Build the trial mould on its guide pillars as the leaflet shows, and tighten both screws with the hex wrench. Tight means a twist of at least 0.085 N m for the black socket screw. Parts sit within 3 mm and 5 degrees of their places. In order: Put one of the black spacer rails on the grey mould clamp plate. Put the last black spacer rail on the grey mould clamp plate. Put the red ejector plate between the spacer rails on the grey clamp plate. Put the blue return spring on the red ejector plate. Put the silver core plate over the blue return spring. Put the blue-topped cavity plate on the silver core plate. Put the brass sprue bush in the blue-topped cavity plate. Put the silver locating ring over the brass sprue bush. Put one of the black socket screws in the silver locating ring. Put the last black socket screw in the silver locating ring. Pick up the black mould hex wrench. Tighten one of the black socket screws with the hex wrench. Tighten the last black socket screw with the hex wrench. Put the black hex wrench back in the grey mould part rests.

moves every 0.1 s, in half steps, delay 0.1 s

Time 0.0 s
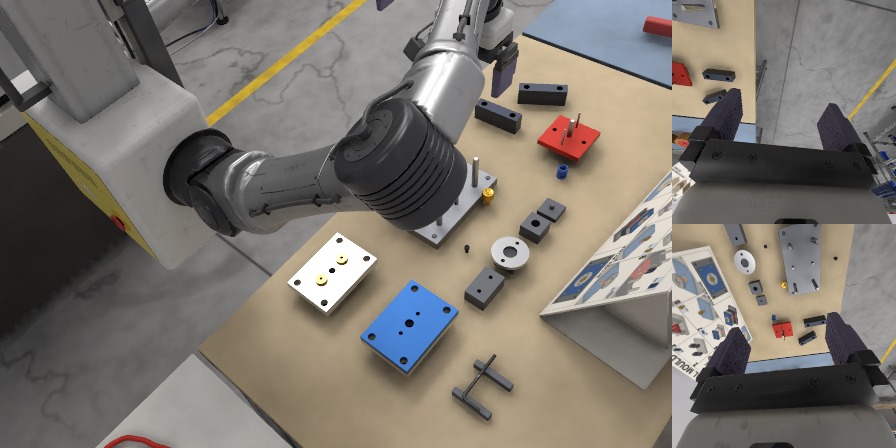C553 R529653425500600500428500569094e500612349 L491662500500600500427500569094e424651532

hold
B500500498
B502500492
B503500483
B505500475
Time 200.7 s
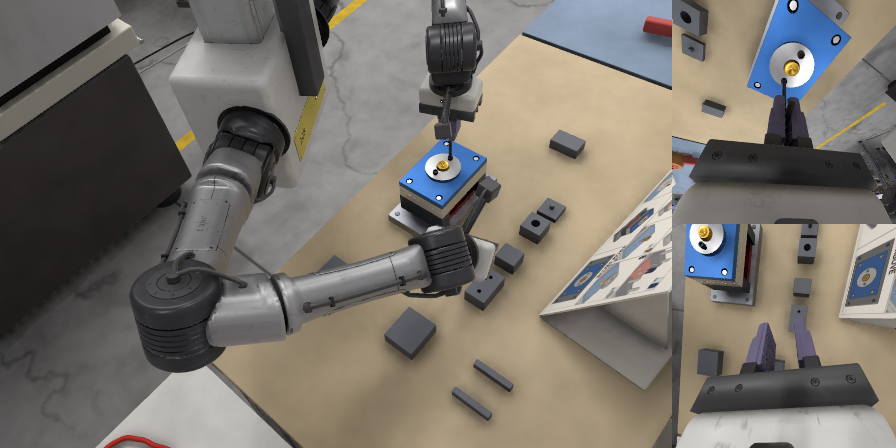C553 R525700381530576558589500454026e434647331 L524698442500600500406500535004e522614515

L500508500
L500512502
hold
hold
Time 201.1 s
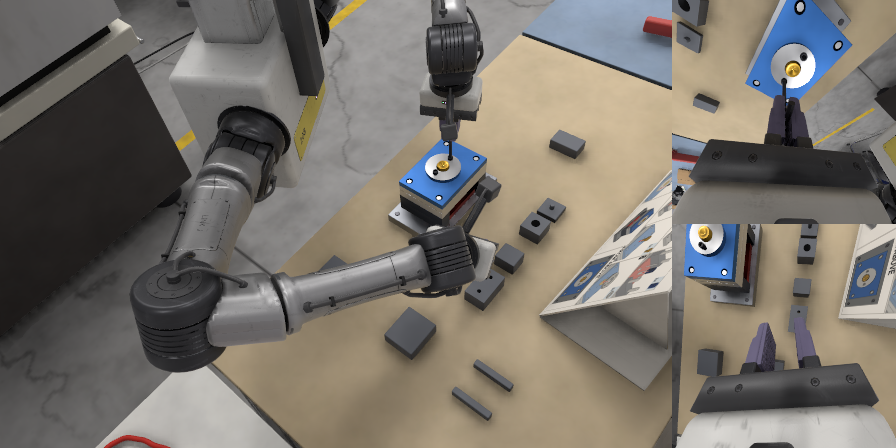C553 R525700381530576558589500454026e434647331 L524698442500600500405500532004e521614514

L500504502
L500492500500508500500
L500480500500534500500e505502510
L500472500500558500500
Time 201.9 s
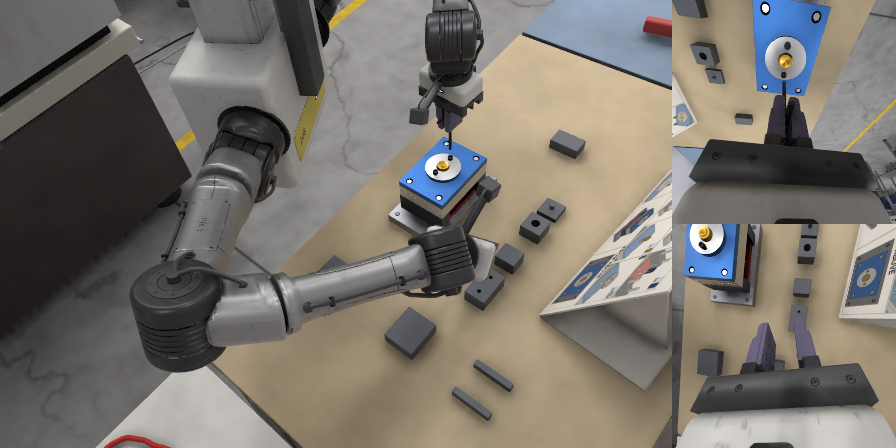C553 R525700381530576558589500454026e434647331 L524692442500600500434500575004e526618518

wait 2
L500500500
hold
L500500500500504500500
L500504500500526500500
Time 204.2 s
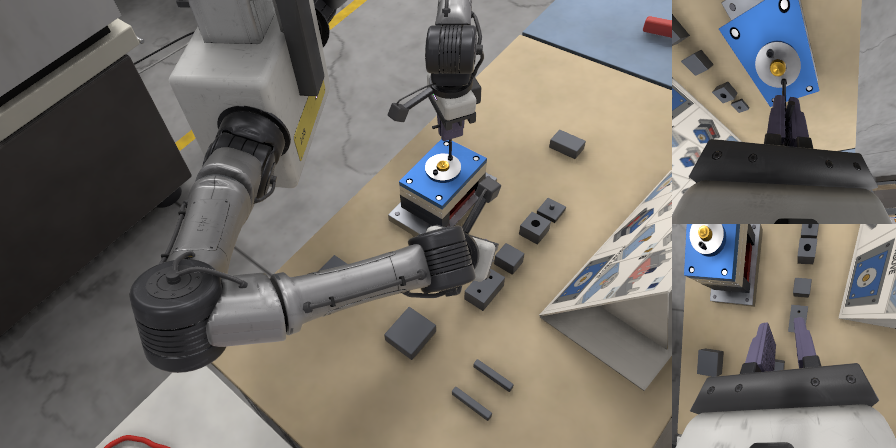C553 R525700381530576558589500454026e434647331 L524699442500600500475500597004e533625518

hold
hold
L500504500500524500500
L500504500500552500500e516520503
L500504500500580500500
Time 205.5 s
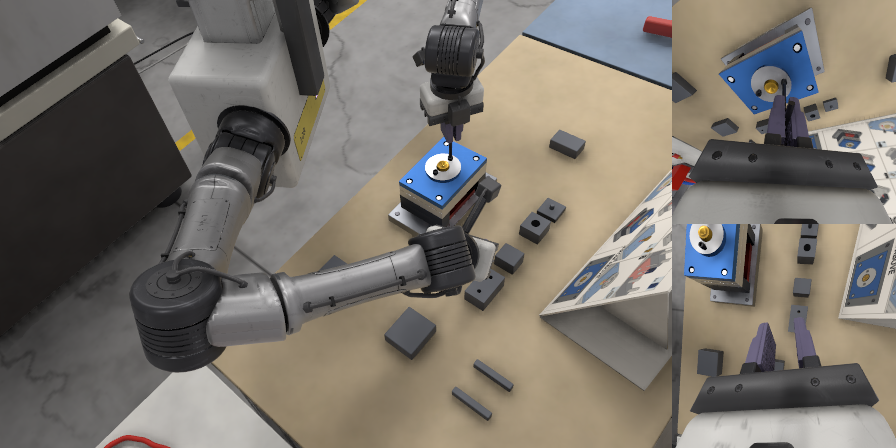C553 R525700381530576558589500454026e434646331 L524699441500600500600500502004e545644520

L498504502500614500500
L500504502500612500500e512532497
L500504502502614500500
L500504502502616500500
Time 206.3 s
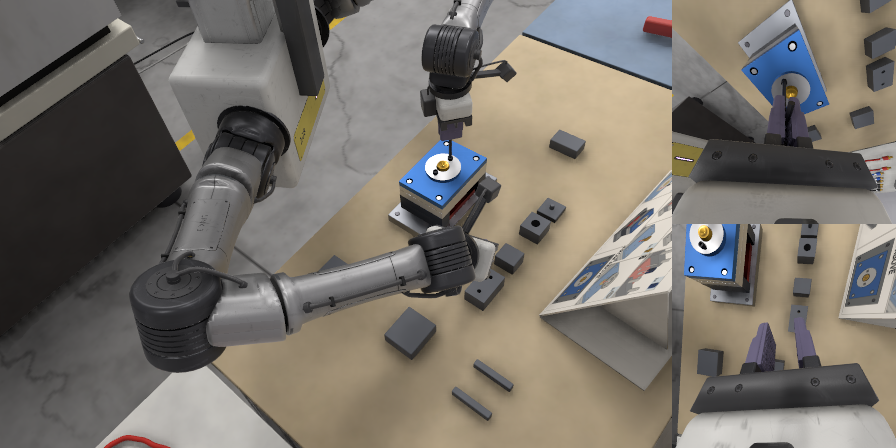C553 R525700381530576558589500454026e434647331 L524699442501600500501500400004e549656519

L500504502502614500500
L502504502500614500500e506526497
L502504502500610500500
L502504502500592500500
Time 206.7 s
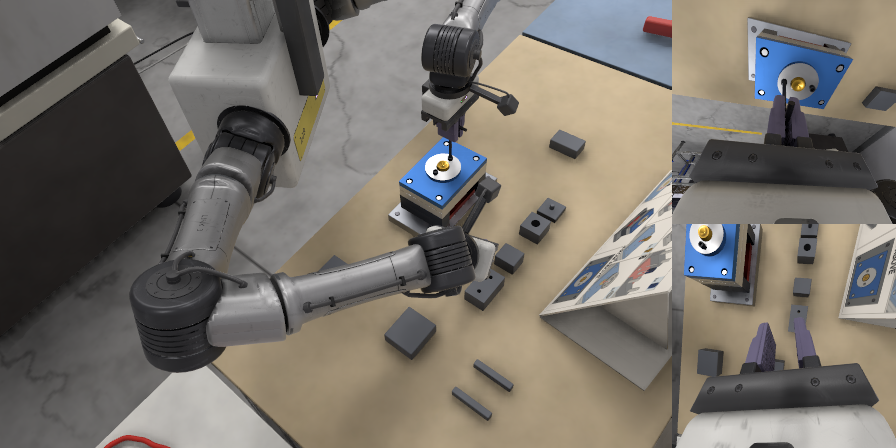C553 R524700381530576558589500454026e434646331 L524699442500600500426500433004e550661518

L500504502502564500500
L500496500502524500500
L500488502500488500500e496484500
L500486502500464500500e496478504
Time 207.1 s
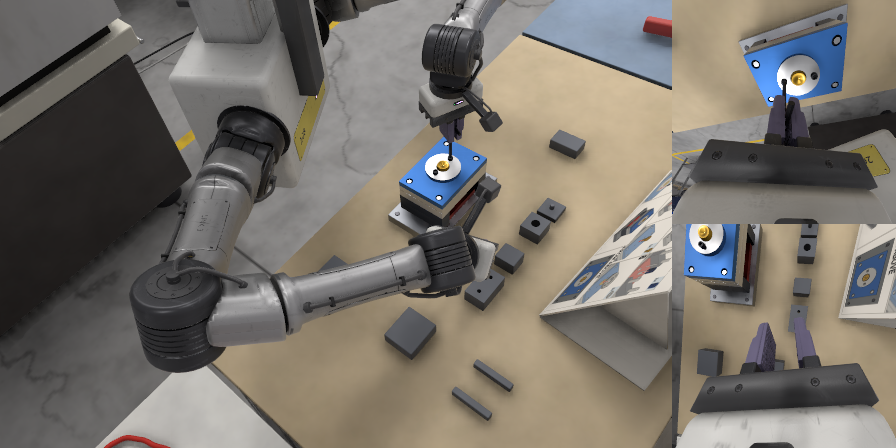C553 R524700381530576558589500454026e434646331 L524699442500600500408500461004e551665518

L500494502500446500500e496480502
L500500498500422500500
L500500498500400500500
L500500500500390500500e492472501
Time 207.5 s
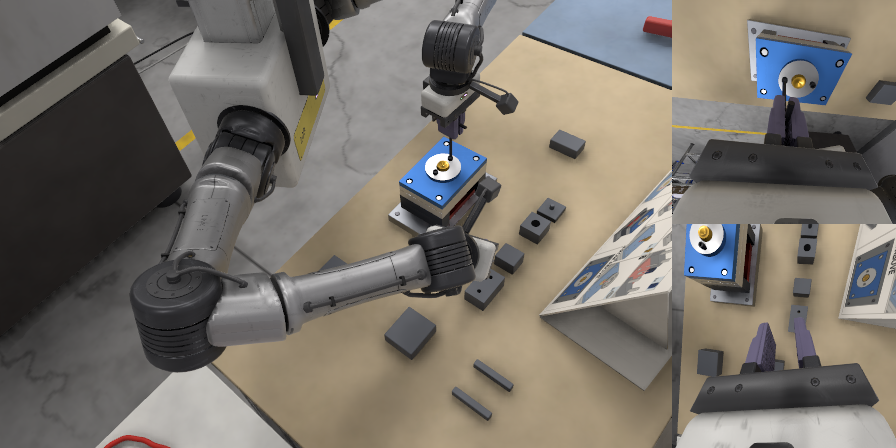C553 R525700381530576558589500454026e434646331 L524697442500600500437500423004e550660519

L500500500500390500500
L500498500500388500500
L500500500500388500500e490470503
L500500500500388500500
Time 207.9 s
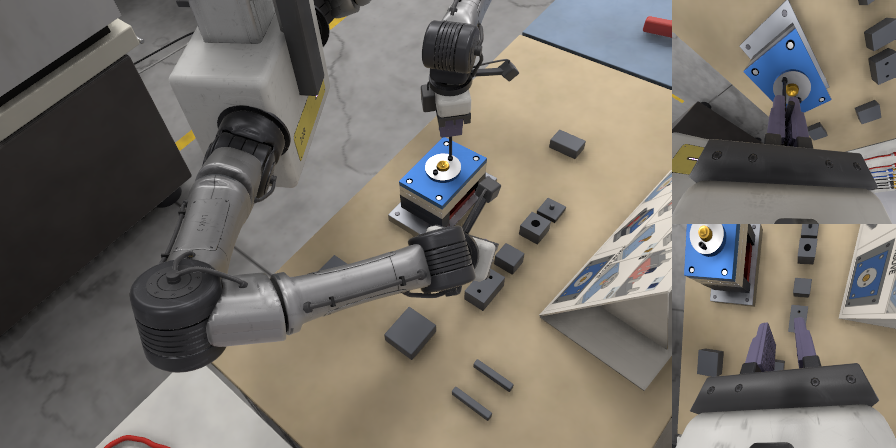C553 R525700381530576558589500454026e434647331 L524697442500600500514500401004e549655519

L500500500500388500500
L500500500500388502500e488466501
L500498498500388502500
L500498500500388500500
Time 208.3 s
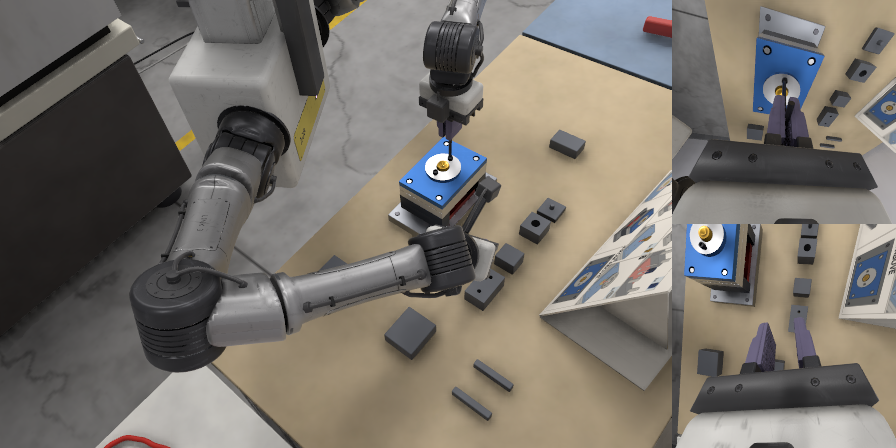C553 R525700381530576558589500454026e434647331 L524697442500600500583501444004e546648520

L500500500500386500500e484466501
L500500500500388500500
L500500500500388500500e480462500
L500500500500388500500
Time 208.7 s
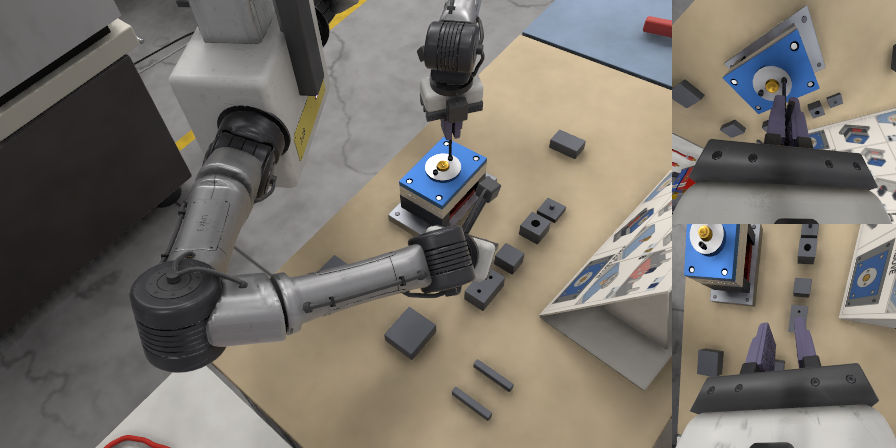C553 R525700381530576558589500454026e434647331 L524697442500600500594500534004e542639520

L500500500500388500500e478460498
L500500500500388500500
L500498500500392500500e474458496
L500500500500410500500
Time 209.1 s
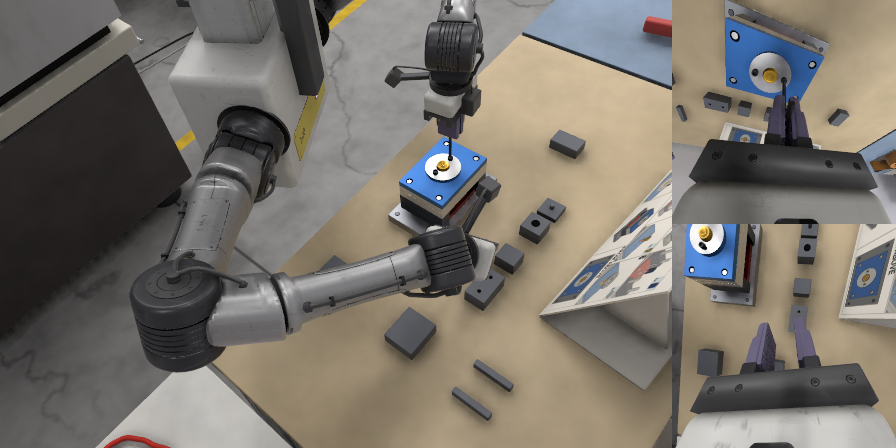C553 R525700381530576558589500454026e434646331 L524697442500600500547500588004e538632520

L500500500500436500500
L500504500500466500500
L502508500
L500510500500498500500
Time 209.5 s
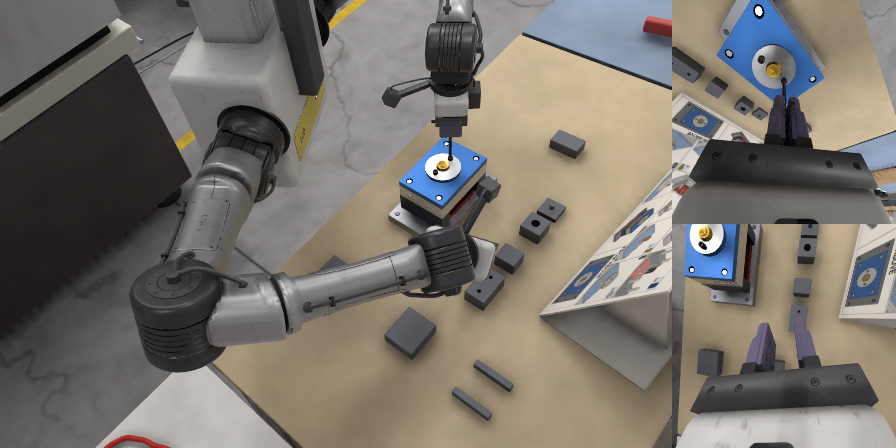C553 R525700381530576558589500454026e434646331 L524698442500600500509500600004e535627519

L500510500
L500508500
hold
hold
L500506500500540500500e508514501
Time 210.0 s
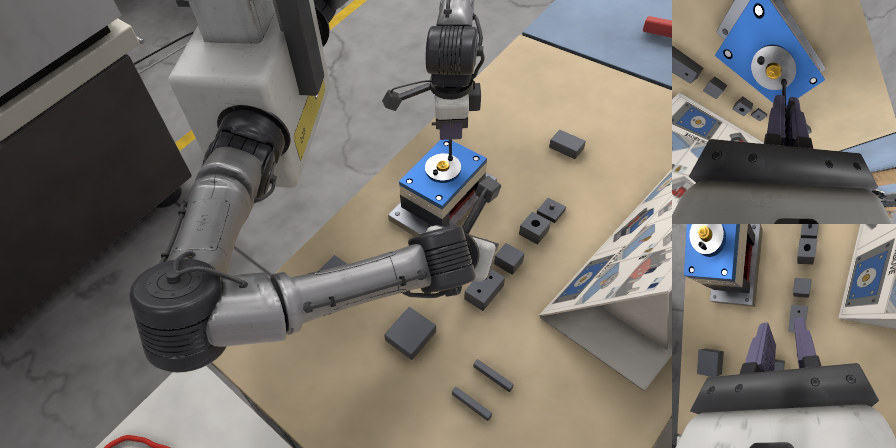C553 R525700381530576558589500454026e434646331 L524699442500600500508500600004e535628519

L500506500500580500500
L500506500500596500500
L500506500500598500500e524536504
L500506500500600502500
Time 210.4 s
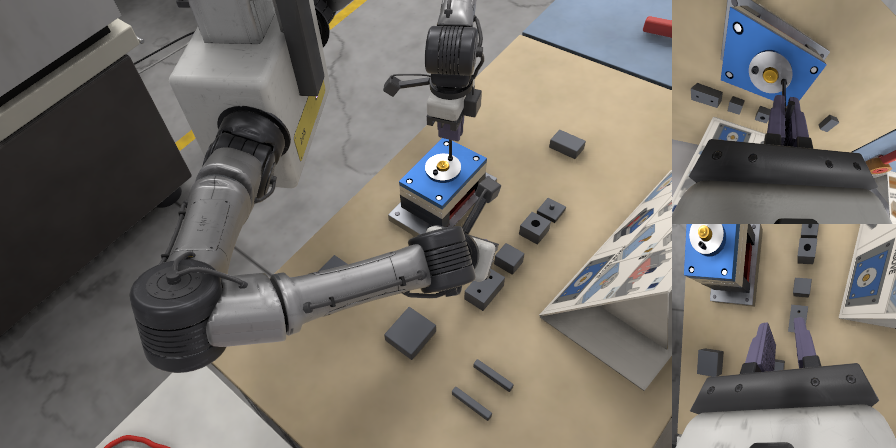C553 R525700381530576558589500454026e434647331 L524699441500600500552500586004e538633519

L500504500500596502500
L498504500498580500500e516530503
L498504502498560500500
L500504502500534502500
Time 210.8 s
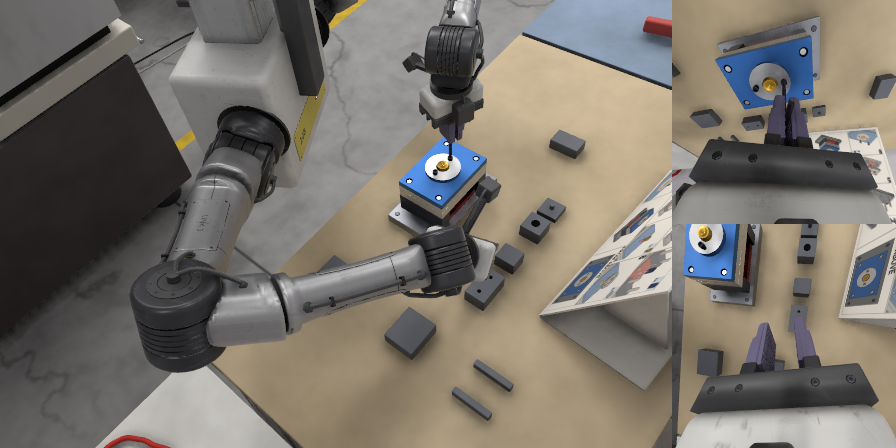C553 R525700381530576558589500454026e434646331 L524699441500600500595500532004e543640520

hold
hold
L500504500500506500500
hold
hold
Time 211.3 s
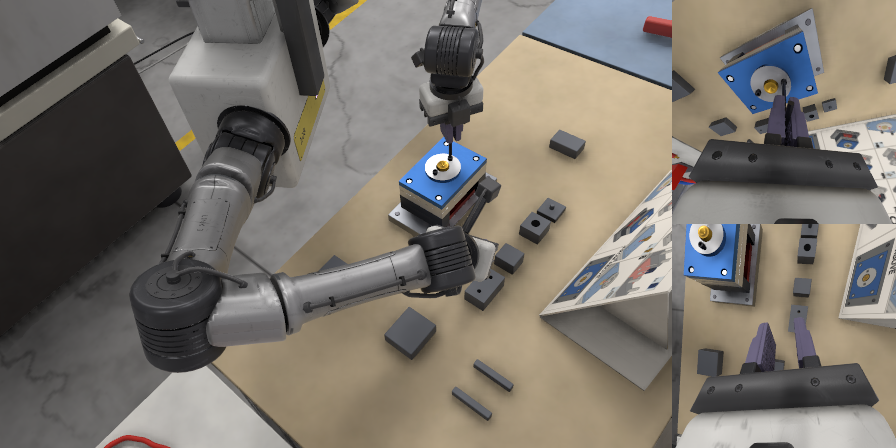C553 R525700381530576558589500454026e434647331 L524699441500600500597500524004e543640520

L500504502500488502500
L500504502500472502500
L500498500500476500500
L498490500e492486501
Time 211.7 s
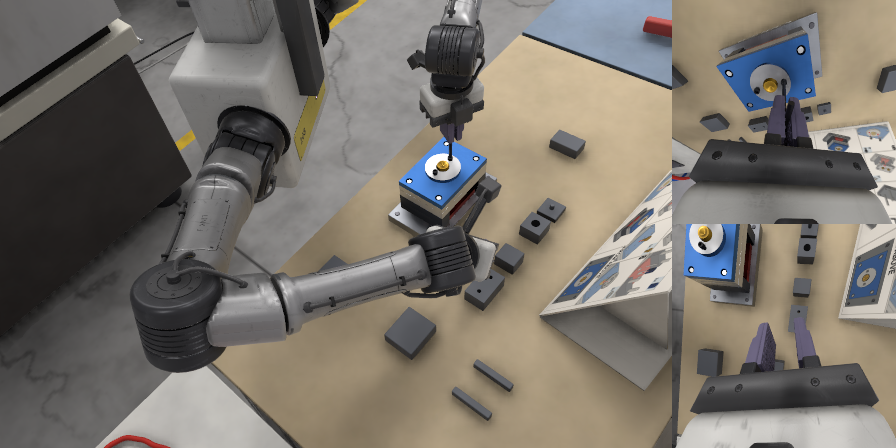C553 R525700381530576558589500454026e434647331 L524699441500600500593500537004e543640520

L498482500e492486503
L500480500500498500500e494488505
L500486498500486500500e496490500
L496490496500472502500e492486497
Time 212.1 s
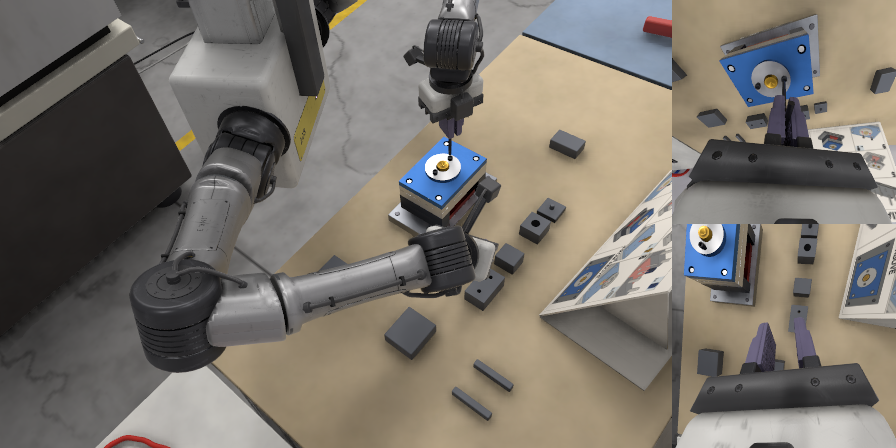C553 R525700381530576558589500454026e434647332 L524696441500600500592500539004e541637520

L491490491500446500500e483474491
L489486487500420500500e475462488
L487484485500402500500e468454485
L484484483500394500500e462452481
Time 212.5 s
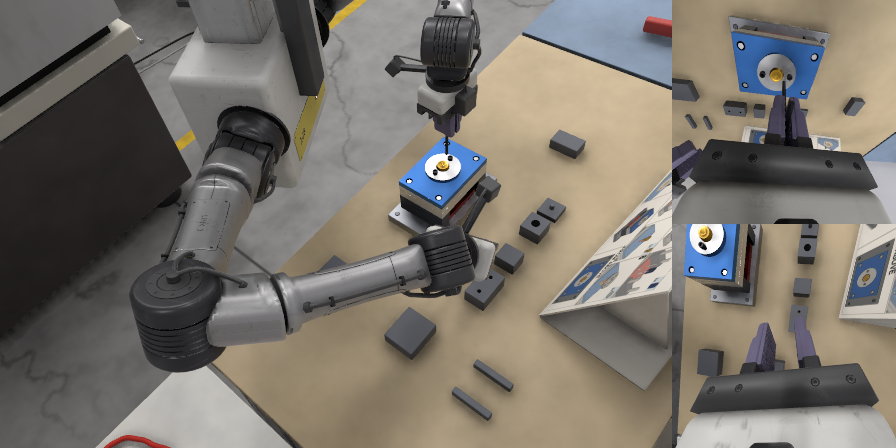C553 R524700381530576558589500454026e434647331 L522693439499600500564500577004e538632518

L482486484500392500500e458450480
L482490484498392500500e456452480
L484494483498394500500e454456478
L486500483500400500500e454460476
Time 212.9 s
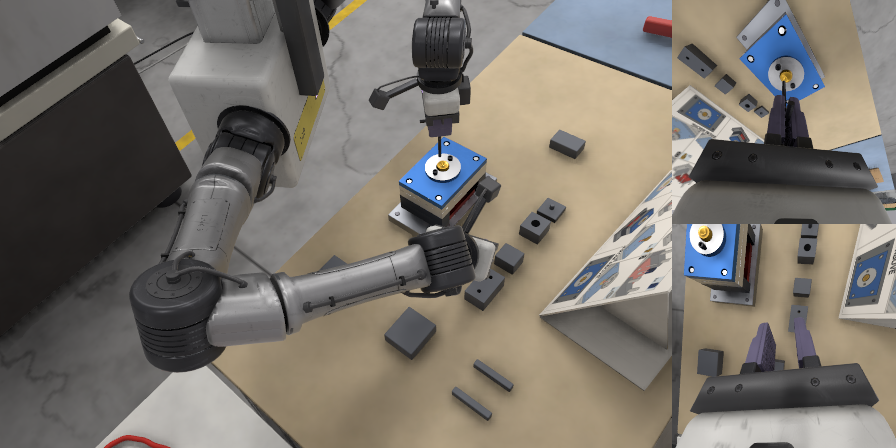C553 R525700381530576558589500454026e434646331 L518691436500600499489501599004e529621514

L489502487500420500500
L491502491500442500500
L496502496500468500500
L500502500500488500500
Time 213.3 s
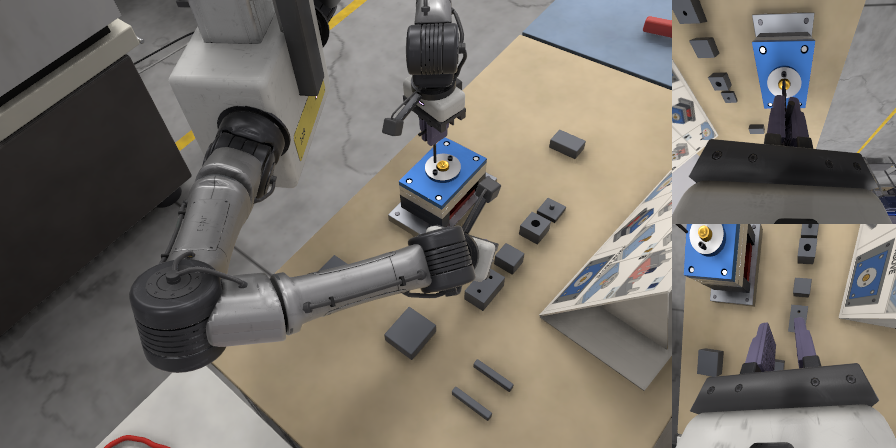C553 R524700381530576558589500454026e434647331 L516691433500600499438501579004e520614509

hold
L500500500
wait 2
L500504500500490500500
L500510498500480500500
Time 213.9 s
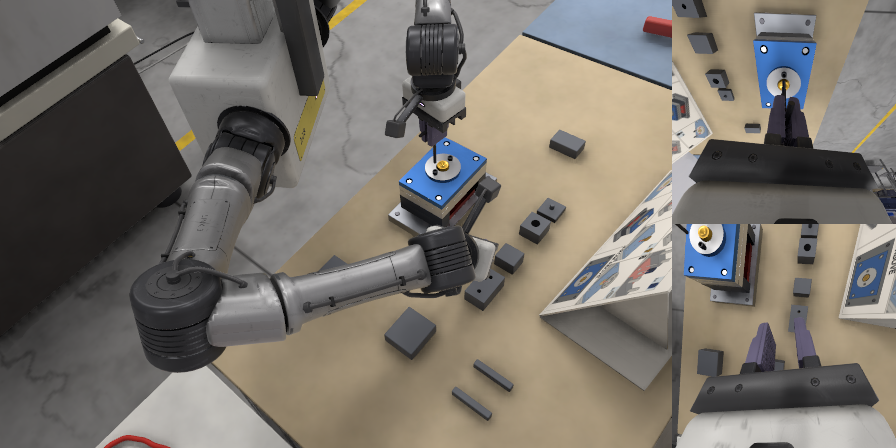C553 R525700381530576558589500454026e434647331 L516691433500600499437501578004e520614509

L498514498502478500500
L498516500502480500500
L500516500500488500500
L500514500
